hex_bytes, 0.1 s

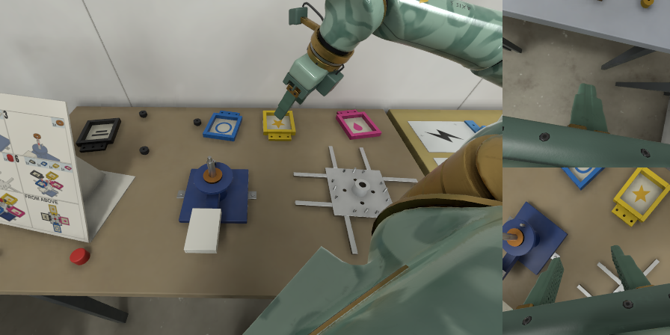R 84 275 413, -30 92 25, 65 0 76, 64. L -562 321 -234, -43 90 2, 4 0 100, 0. Base. Head -43 49. Camera 492, 0 76 65, 100 0 0

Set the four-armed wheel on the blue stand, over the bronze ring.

6CE8A48258147EC7CC6BD800800800800800800FF0800800800800800
